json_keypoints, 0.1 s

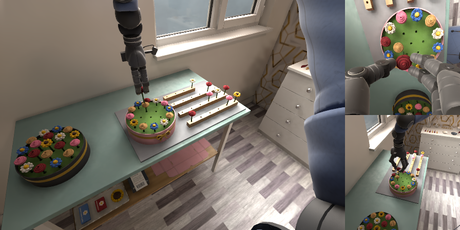R 730 -71 222, 1 -1 -100, -100 -3 -1, 26, tips 0 -24 176, 15 25 178, -15 24 177. Base. Camera 136 -29 596, 70 -22 -68, -30 -96 0
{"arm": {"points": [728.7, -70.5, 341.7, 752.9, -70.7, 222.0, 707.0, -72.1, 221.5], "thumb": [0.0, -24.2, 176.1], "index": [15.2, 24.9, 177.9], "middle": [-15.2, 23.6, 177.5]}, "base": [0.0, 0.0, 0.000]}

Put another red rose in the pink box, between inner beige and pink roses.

{"arm": {"points": [714.7, -48.1, 324.6, 730.5, -47.7, 204.6, 699.8, -48.6, 204.5], "thumb": [0.0, -13.1, 172.1], "index": [15.2, 14.8, 174.9], "middle": [-15.2, 15.5, 174.7]}}
